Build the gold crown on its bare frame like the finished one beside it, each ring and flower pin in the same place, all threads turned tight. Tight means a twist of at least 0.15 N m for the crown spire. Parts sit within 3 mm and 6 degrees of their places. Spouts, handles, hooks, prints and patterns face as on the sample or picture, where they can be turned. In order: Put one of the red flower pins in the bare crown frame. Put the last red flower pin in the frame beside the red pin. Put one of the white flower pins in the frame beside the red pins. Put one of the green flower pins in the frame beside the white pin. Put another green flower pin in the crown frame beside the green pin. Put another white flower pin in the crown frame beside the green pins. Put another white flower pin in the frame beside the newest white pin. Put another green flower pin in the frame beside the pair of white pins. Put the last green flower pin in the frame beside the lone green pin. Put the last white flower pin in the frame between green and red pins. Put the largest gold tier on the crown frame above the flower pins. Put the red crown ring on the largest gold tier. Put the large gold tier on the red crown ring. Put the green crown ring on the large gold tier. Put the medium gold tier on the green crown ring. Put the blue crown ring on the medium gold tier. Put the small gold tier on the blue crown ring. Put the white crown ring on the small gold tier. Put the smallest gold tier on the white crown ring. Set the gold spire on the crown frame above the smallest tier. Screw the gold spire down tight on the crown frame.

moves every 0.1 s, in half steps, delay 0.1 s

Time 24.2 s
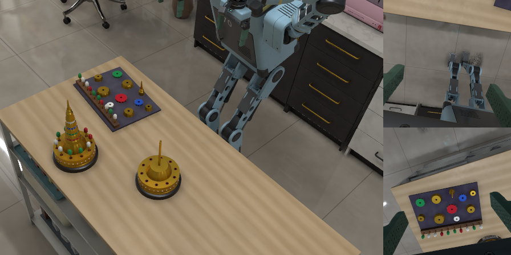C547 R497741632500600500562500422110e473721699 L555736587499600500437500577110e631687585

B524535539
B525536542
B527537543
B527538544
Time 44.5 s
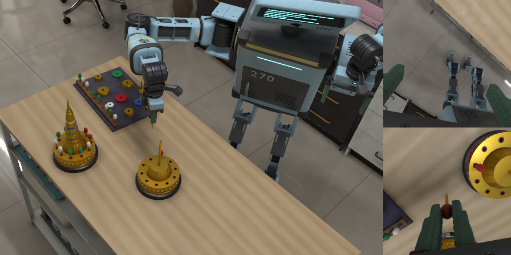C547 R489793531500600500527500404014e468747604 L637736505499600499406500534110e704687542

R565530427498484499500
R551558444498488499500
R534576463499492502500
R516570482499496502500
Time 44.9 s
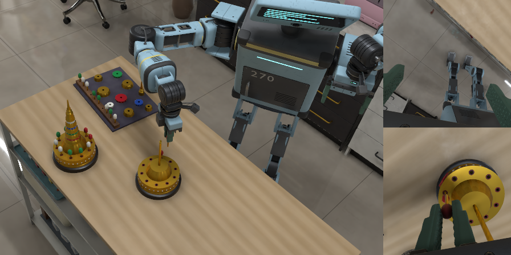C547 R503801515500600501538500408014e474748586 L637736505499600499406500534110e704687542

R505548494
R500524500
hold
hold
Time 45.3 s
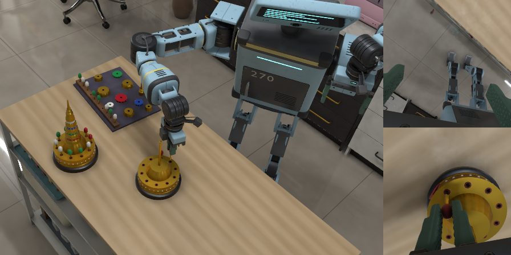C547 R505812513500600500540500408014e475753583 L637736505499600499406500534110e704687542

hold
R500508500
R501518498
R501522498
R498520499
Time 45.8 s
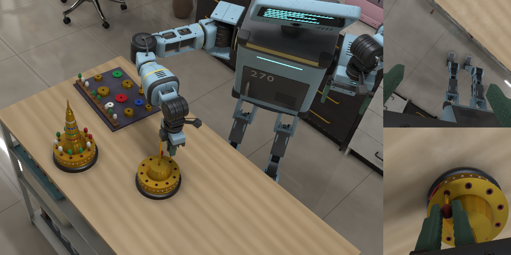C547 R505814513500600500540500408014e475754583 L637736505499600499406500534110e704687542

R497520500
R500520500
R500518500e500500500
R500514500
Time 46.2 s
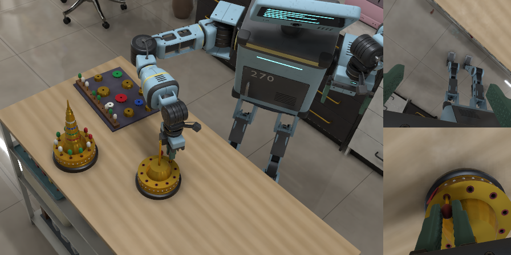C547 R505818513500600500540500408014e476756583 L637736505499600499406500534110e704687542

R500506500
hold
hold
R500502500500500500511
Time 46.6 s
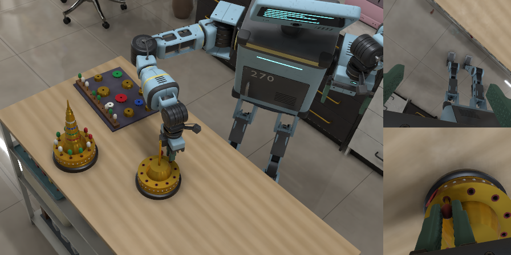C547 R505820513499600500540500408014e476755583 L637736505499600499406500534110e704687542

hold
R500502500
hold
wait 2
R500482500
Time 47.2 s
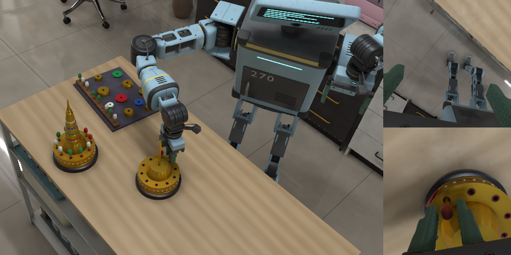C547 R505820513499600500540500408025e476756583 L637736505499600499406500534110e704687542

R497460503
R490436518500504500500
R479430540500512500503
R464454567501520498500
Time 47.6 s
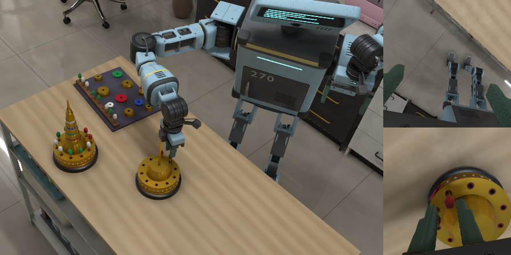C547 R504812514499600500539500408025e475753585 L637736505499600499406500534110e704687542

R453490586501524498500
R447510592500528500500
R445516592500528500500
R442518590501528498500
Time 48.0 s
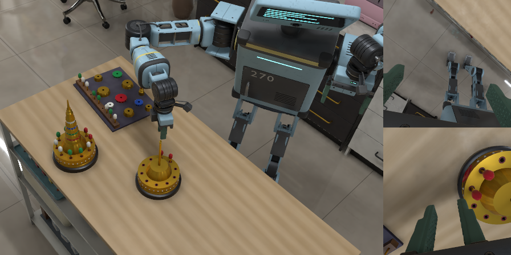C547 R494807531500600500522500402028e468752603 L637736505499600500406500534110e704687541

R435518584501530498500
R425518578500530500500
R420518571500528500500
R416518565500528500500
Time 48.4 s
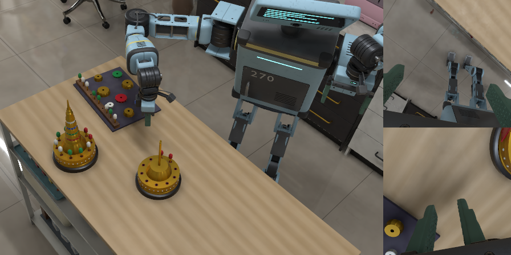C547 R480811550500600499500499400028e467754626 L637736505499600499406500534110e704687542

R409518556502528501500
R407518550502528501500
R410516544500526500500
R427512532500522500500
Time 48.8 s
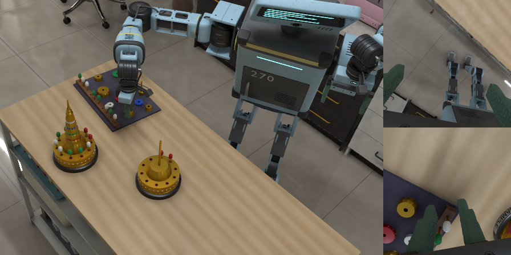C547 R460815563500600500479500402028e468754639 L637736505499600499406500534110e704687542

R453506521500514500500
R478504510
R495502503
R500500500
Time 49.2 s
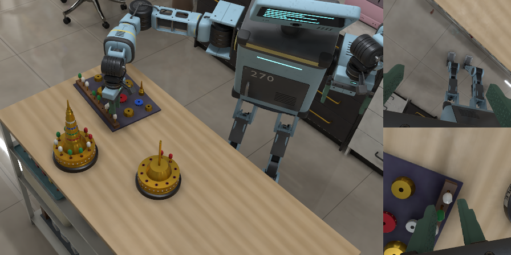C547 R449817568501600500468500405028e469754642 L637736505499600499406500534110e704687542

hold
R500502500
R500512500
R498524499
R498536499
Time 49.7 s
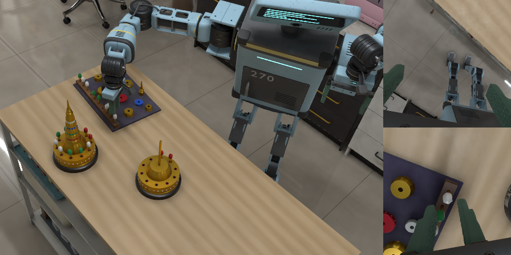C547 R449818568500600500468500405028e469755642 L637736505499600499406500534110e704687542

R500544500
R500536500
R500524500499502502500
R500512500
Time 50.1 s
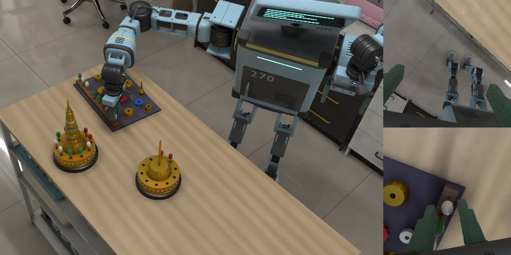C547 R449826568500600500468500405028e469756640 L637736505499600499406500534110e704687542

R500504500500500500500
hold
R500498500500500500471
hold
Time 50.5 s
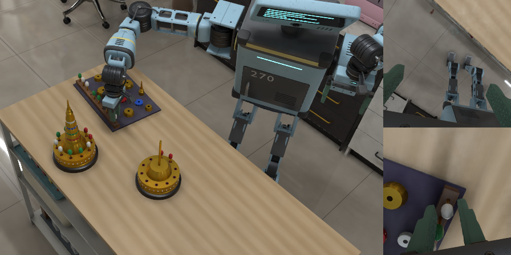C547 R449828568500600500467500406028e469756640 L637736505499600499406500534110e704687542

hold
hold
hold
hold
R500482500
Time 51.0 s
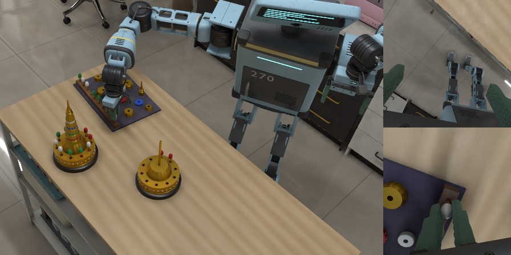C547 R449827568500600500467500406014e469756640 L637736505499600499406500534110e704687542

R503464497
R521448481500498500500
R541442464
R557448446500498500500
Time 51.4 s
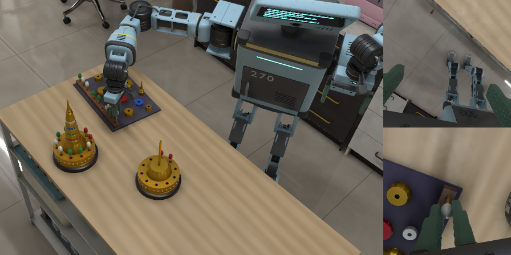C547 R452819565500600499468499405014e469755640 L637736505499600499406500534110e704687542

R569464435501496498500
R576472430501496498500
R576472430500496500500
R576470430500496500500
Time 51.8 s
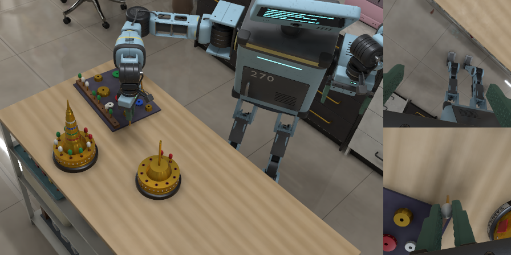C547 R467811551500600500470500405014e467755630 L637736505499600499406500534110e704687542

R577472432500496500500e499490425
R577472432500496500500
R577470429500496500500
R576474430500496500500
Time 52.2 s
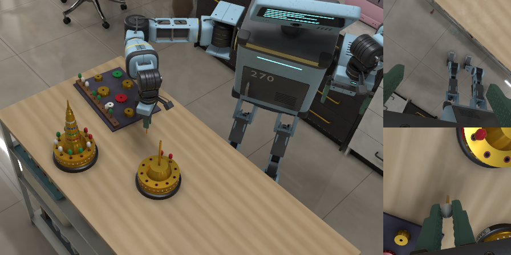C547 R484804536500600500473500404014e467754613 L637736505499600499406500534110e704687542

R576472430500496500500
R573472428498496499500
R571474427498496499500e532484411
R563482420500496500500e539484409
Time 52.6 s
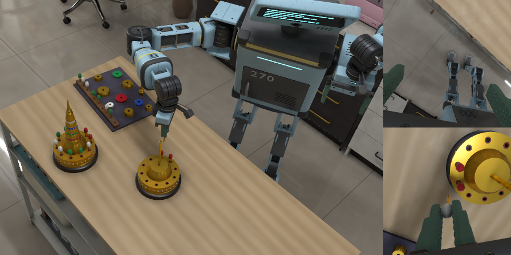C547 R500798521500600500476500403014e471752594 L637736505499600499406500534110e704687542

R549496418499496502500
R528538440
R510574464498498499500
R499576486
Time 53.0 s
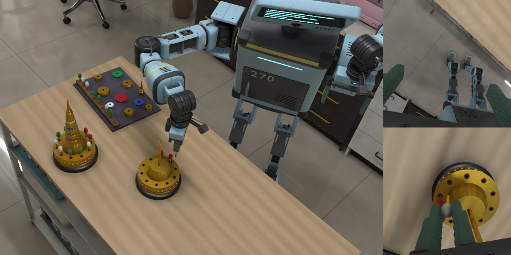C547 R510802506500600500478500402014e479751577 L637736505499600499406500534110e704687542

R498552496
R500524500
hold
hold
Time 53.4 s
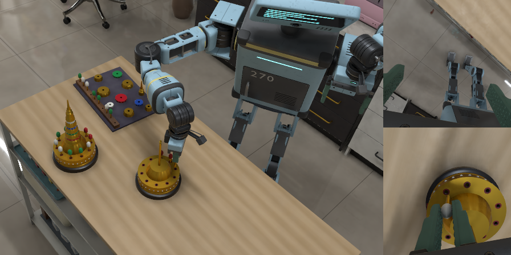C547 R510811505500600500479500402014e480757575 L637736505499600499406500534110e704687542

hold
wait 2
R502508501
R505518504
R503522503
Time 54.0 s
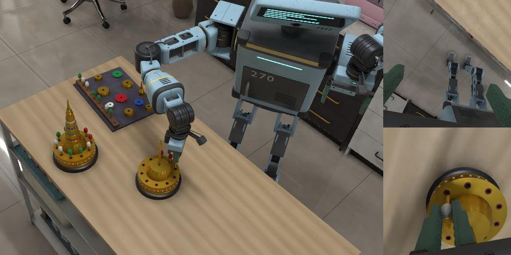C547 R510813505500600500479500402014e480757576 L637736505499600499406500534110e704687542

R500520500
R500520500
R500522500
R498518499
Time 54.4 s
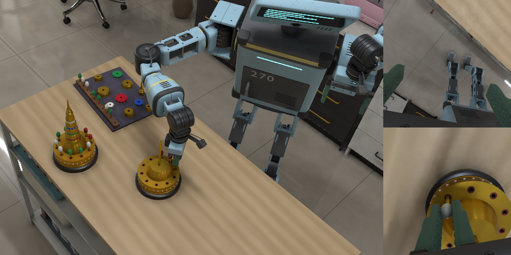C547 R510817505500600500479500402014e480759576 L637736505499600499406500534110e704687542

R497514500
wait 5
R499502502
hold
R499502502502500501500
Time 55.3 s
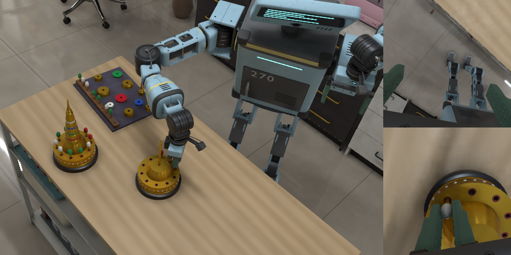C547 R510820505500600500479500402014e480761576 L637736505499600499406500534110e704687542

hold
hold
R499502502500500500511
hold
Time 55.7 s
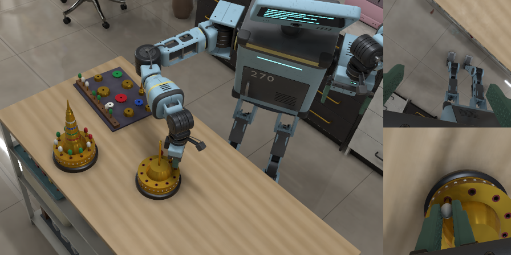C547 R510820505500600500479500402014e480761576 L637736505499600499406500534110e704687542

hold
hold
hold
hold
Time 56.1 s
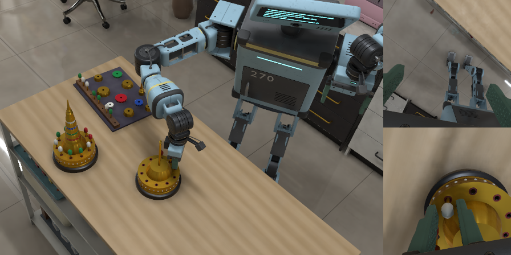C547 R510820505500600500479500402025e480761576 L637736505499600499406500534110e704687542

hold
hold
R500482500
R500458500
R499428504
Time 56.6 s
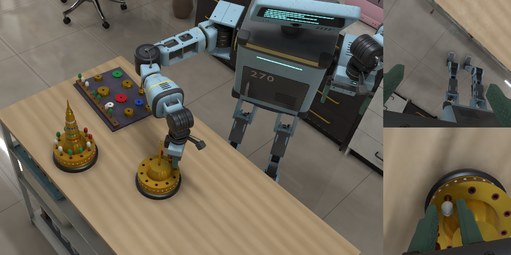C547 R510817505500600500479500402025e480760576 L637736505499600499406500534110e704688542

R497412513500500500503e492456509
R483430541502502501500
R470464569
R449492580500504500500
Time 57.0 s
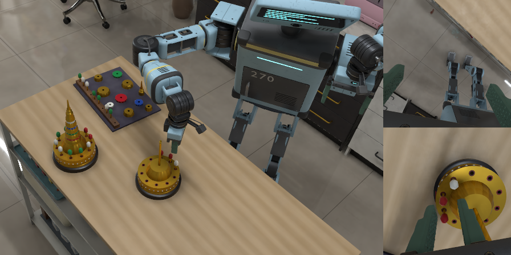C547 R507802511499600500478500402028e477753579 L637736505499600500406500534110e704688541

R434510580
R428520578501504498500
R425520575501504498500
R425520572500504500500
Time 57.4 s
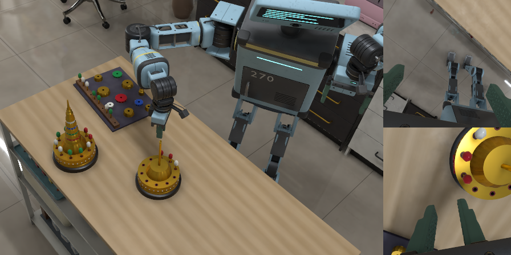C547 R493804529500600500475500403028e469754599 L637736505499600499406500534110e704688542

R423520574
R425520572500504500500
R422522573
R422520573502504501500
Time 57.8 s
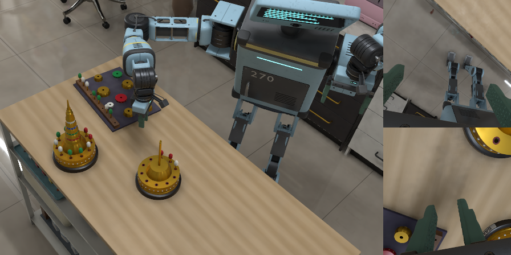C547 R476808545500600499472499404028e466755619 L637736505499600499406500534110e704688542

R423520571502504501500
R423520571500504500500
R423520574500504500500
R425520572500504500500
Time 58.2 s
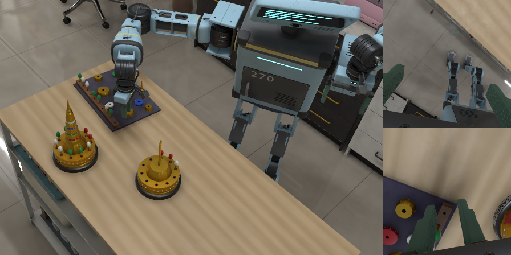C547 R459813561500600500470500405028e468755635 L637736505499600499406500534110e704688542

R429520568500504500500
R443514554
R463510534
R481504516
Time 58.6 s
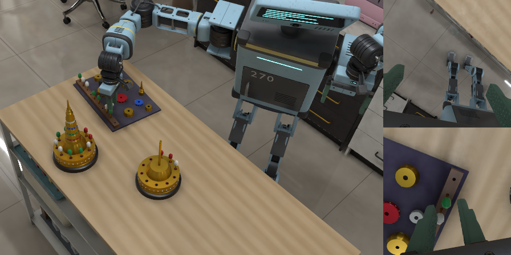C547 R445816574500600500468500405028e470754646 L637736505499600499406500534110e704688542

R495502506502502501500
R500500500
R500500500500500500500
hold
